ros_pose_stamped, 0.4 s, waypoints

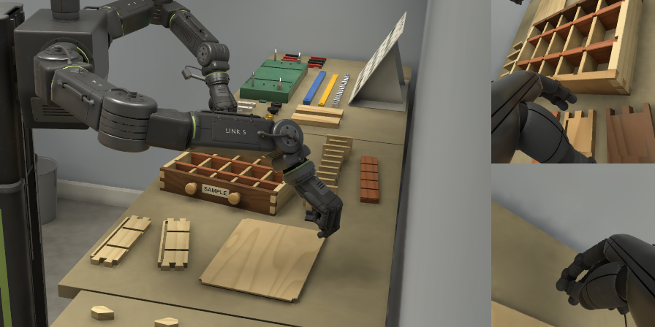R 606 -436 81, 0 0 -100, 86 -52 0, 0, tips 13 47 100, 22 43 104, 4 37 101, -9 35 50, -18 34 46. L 411 167 80, -1 4 -100, -31 95 4, 72, tips 13 3 105, 20 -81 106, 5 -82 105, -8 -34 55, -18 -32 50. Base. Camera 368 -1660 720, 6 92 -38, 100 -5 4
right_pose: {position: {x: 0.6062, y: -0.4362, z: 0.0814}, orientation: {x: 0.871, y: 0.491, z: 0.001, w: 0.002}}
right_gripper: {position: 0.0000}
right_thumb: {thumb_x: 0.0134, thumb_y: 0.0468, thumb_z: 0.1004}
right_index: {index_x: 0.0218, index_y: 0.0429, index_z: 0.1041}
right_middle: {middle_x: 0.0039, middle_y: 0.0373, middle_z: 0.1006}
right_ring: {ring_x: -0.0086, ring_y: 0.0350, ring_z: 0.0503}
right_little: {little_x: -0.0184, little_y: 0.0340, little_z: 0.0457}
left_pose: {position: {x: 0.4111, y: 0.1668, z: 0.0800}, orientation: {x: -0.157, y: 0.987, z: 0.023, w: 0.000}}
left_gripper: {position: 0.0716}
left_thumb: {thumb_x: 0.0129, thumb_y: 0.0028, thumb_z: 0.1048}
left_index: {index_x: 0.0197, index_y: -0.0813, index_z: 0.1058}
left_middle: {middle_x: 0.0049, middle_y: -0.0815, middle_z: 0.1054}
left_ring: {ring_x: -0.0082, ring_y: -0.0341, ring_z: 0.0554}
left_little: {little_x: -0.0179, little_y: -0.0324, little_z: 0.0500}
base: {forward: 0.0000, left: 0.0000, turn_left: 0.000}

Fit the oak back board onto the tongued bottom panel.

right_pose: {position: {x: 0.6064, y: -0.4355, z: 0.0915}, orientation: {x: 0.871, y: 0.491, z: 0.000, w: 0.001}}
right_thumb: {thumb_x: 0.0103, thumb_y: 0.0393, thumb_z: 0.1031}
right_index: {index_x: 0.0221, index_y: 0.0439, index_z: 0.1044}
right_middle: {middle_x: 0.0035, middle_y: 0.0410, middle_z: 0.1030}
right_ring: {ring_x: -0.0087, ring_y: 0.0352, ring_z: 0.0500}
right_little: {little_x: -0.0178, little_y: 0.0339, little_z: 0.0452}
left_pose: {position: {x: 0.4610, y: 0.2415, z: 0.0591}, orientation: {x: -0.397, y: 0.918, z: 0.013, w: 0.000}}
left_gripper: {position: 0.0714}
left_thumb: {thumb_x: 0.0130, thumb_y: 0.0024, thumb_z: 0.1048}
left_index: {index_x: 0.0197, index_y: -0.0816, index_z: 0.1058}
left_middle: {middle_x: 0.0048, middle_y: -0.0817, middle_z: 0.1054}
left_ring: {ring_x: -0.0082, ring_y: -0.0341, ring_z: 0.0550}
left_little: {little_x: -0.0177, little_y: -0.0324, little_z: 0.0500}
base: {forward: 0.0001, left: 0.0000, turn_left: 0.000}
